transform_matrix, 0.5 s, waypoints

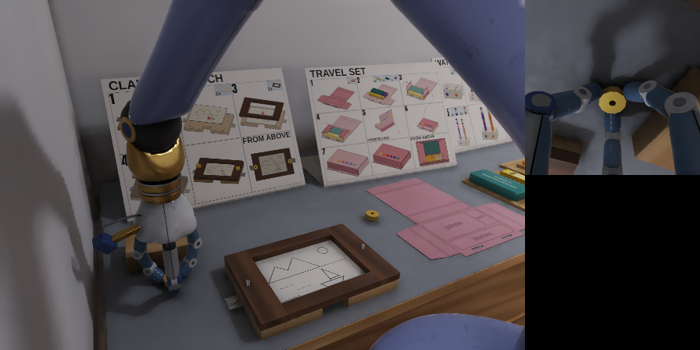R 494 223 15, 0 0 -100, 98 -19 0, 25, tips 0 -21 146, 18 11 147, -16 9 147. Base. Camera 61 313 396, 78 -46 -43, -50 -86 1
matrix: 0.186 0.983 0.005 0.494 0.983 -0.186 0.002 0.223 0.003 0.005 -1.000 0.015; gripper: 0.025; thumb: 0.000 -0.021 0.146; index: 0.018 0.011 0.147; middle: -0.016 0.009 0.147
base: 0.000 0.000 0.000

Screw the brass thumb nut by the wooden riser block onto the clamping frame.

matrix: 0.186 0.983 0.005 0.494 0.983 -0.186 0.002 0.223 0.003 0.004 -1.000 0.015; gripper: 0.006; thumb: 0.000 -0.008 0.141; index: 0.002 0.001 0.138; middle: 0.001 -0.001 0.137
